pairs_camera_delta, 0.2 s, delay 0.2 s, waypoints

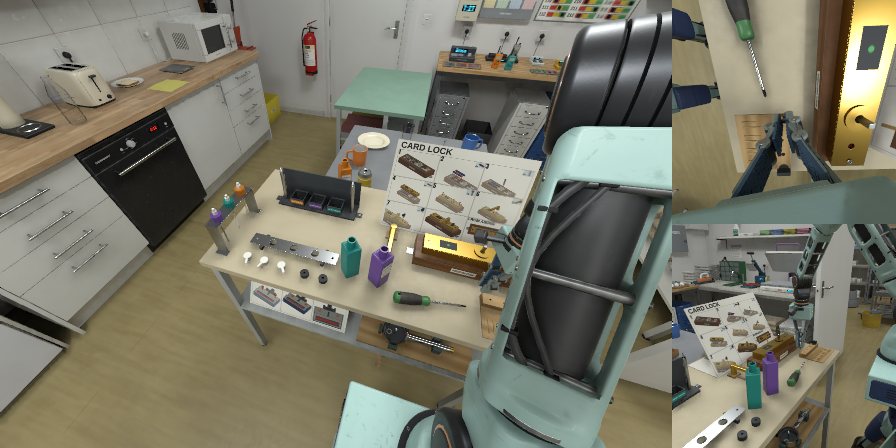R 403 161 672, 0 68 73, 8 -73 68, 8. Base. Camera 681, 0 -68 -73

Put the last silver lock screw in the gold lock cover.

position x=-15 y=-42 z=-2 rotation rx=-0.1 ry=-32.8 rz=-34.7 grip=-7 | base forward=+0 left=+0 turn_left=+0.0
